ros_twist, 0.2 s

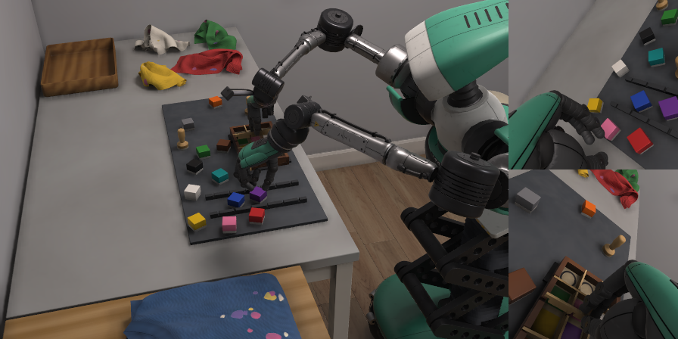R 544 -327 860, 1 -1 -100, -6 -100 1, 0, tips 15 39 124, 24 51 126, 6 52 125, -10 42 56, -22 42 51. L 625 36 941, -1 0 -100, -86 51 0, 15, tips 15 -32 125, 24 -62 126, 6 -62 125, -10 -40 66, -21 -39 59. Base. Camera 860 1093 1721, -17 -81 -56, -97 24 -4

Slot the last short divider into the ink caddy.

right_twist: {linear: {x: 0.000, y: 0.001, z: -0.003}, angular: {x: -0.04, y: 0.03, z: 0.00}}
right_gripper: {position: 0.000}
right_thumb: {thumb_x: 0.000, thumb_y: 0.000, thumb_z: 0.000}
right_index: {index_x: 0.000, index_y: 0.000, index_z: 0.000}
right_middle: {middle_x: 0.000, middle_y: 0.000, middle_z: 0.000}
right_ring: {ring_x: 0.000, ring_y: 0.000, ring_z: 0.000}
right_little: {little_x: 0.000, little_y: 0.000, little_z: 0.000}
left_twist: {linear: {x: 0.000, y: 0.000, z: 0.000}, angular: {x: 0.00, y: 0.00, z: 0.00}}
left_gripper: {position: 0.016}
left_thumb: {thumb_x: 0.000, thumb_y: 0.000, thumb_z: 0.000}
left_index: {index_x: 0.000, index_y: 0.000, index_z: 0.000}
left_middle: {middle_x: 0.000, middle_y: 0.000, middle_z: 0.000}
left_ring: {ring_x: 0.000, ring_y: 0.000, ring_z: 0.000}
left_little: {little_x: 0.000, little_y: 0.000, little_z: 0.000}
cmd_vel: {linear: {x: 0.000, y: 0.000}, angular: {z: 0.00}}
